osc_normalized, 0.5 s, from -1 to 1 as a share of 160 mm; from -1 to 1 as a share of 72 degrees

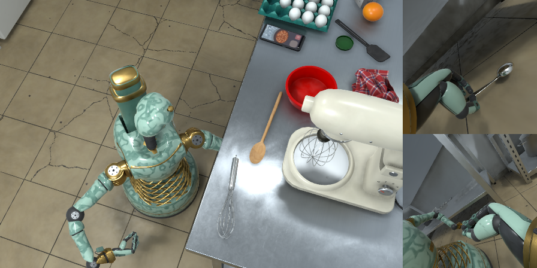R 310 -221 410, -65 76 -5, 74 62 -26, 0, tips 11 34 104, 18 40 105, 3 41 105. L 263 334 47, 7 -2 -100, -55 -84 -2, 0, tips 15 -28 91, 16 -44 92, 5 -33 62. Camera 866 -111 2273, -41 17 -90, 45 89 -3

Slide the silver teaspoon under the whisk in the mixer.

[0.000, 0.000, 0.000, 0.000, 0.000, 0.000, 1.00, 0.000, 0.000, 0.000, 0.000, 0.000, 0.000, 0.000, 0.000, 0.000, 0.107, -0.404, 0.060, -0.018, 0.033, -0.020, 1.00, 0.000, 0.000, 0.000, 0.000, 0.000, 0.000, 0.000, 0.000, 0.000]
